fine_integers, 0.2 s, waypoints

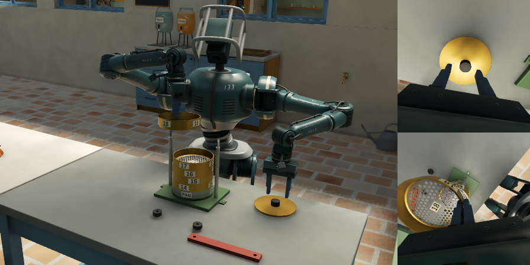R 373 -90 297, 8 2 -100, -88 -46 -8, 3. L 425 305 63, 0 0 -100, -16 -99 0, 55. Base. Camera 1784 342 727, -92 -22 -32, -24 97 3
37307,-9048,29709,-26342,15923,-878,295,42546,30488,6297,31287,-2581,4,5532,0,0,0

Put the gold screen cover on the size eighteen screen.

36486,-5067,26907,-25928,16149,-975,46,42545,30495,6276,31277,-2579,4,5532,-22,-2,-1
